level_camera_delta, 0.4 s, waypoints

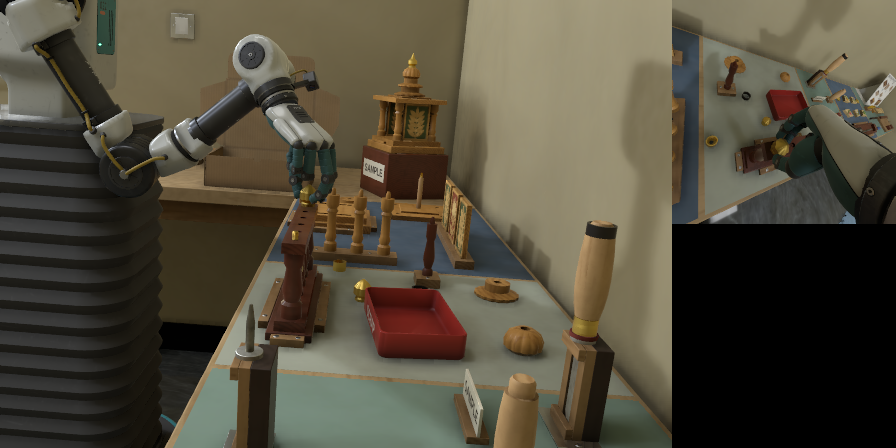R -31 186 985, 0 100 0, 76 0 -65, 23, tips 14 28 124, 24 66 125, 7 66 125, -10 40 66, -21 39 60. Base. Camera 1117, 2 23 97, 100 -7 0

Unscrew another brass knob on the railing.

R500500500500453500483t503517495i499492498m500492498r500500495l501500496 B500500500
